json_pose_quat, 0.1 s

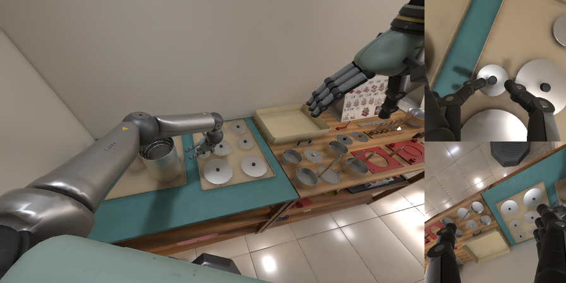R 472 -239 548, 0 0 -100, 0 100 0, 126, tips 0 -75 145, 23 74 147, 0 74 147, -23 74 147. L 685 163 71, 38 31 -87, 64 -77 0, 29, tips 0 24 145, 23 -103 129, 0 -23 147, -23 -98 133. Base. Camera 134 14 752, 66 12 -74, 18 -98 0
{"right": {"position": [0.472, -0.239, 0.548], "rotation": [0.001, 0.000, -1.000, 0.000], "gripper": 0.126, "thumb": [0.000, -0.075, 0.145], "index": [0.023, 0.074, 0.147], "middle": [0.000, 0.074, 0.147], "ring": [-0.023, 0.074, 0.147]}, "left": {"position": [0.685, 0.163, 0.071], "rotation": [0.084, -0.910, -0.329, -0.239], "gripper": 0.029, "thumb": [0.000, 0.024, 0.145], "index": [0.023, -0.103, 0.129], "middle": [0.000, -0.023, 0.147], "ring": [-0.023, -0.098, 0.133]}, "base": [0.000, 0.000, 0.000]}

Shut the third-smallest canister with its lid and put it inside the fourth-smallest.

{"right": {"rotation": [0.001, 0.000, -1.000, 0.001]}, "left": {"position": [0.686, 0.168, 0.050], "index": [0.023, -0.102, 0.129], "ring": [-0.023, -0.102, 0.129]}}
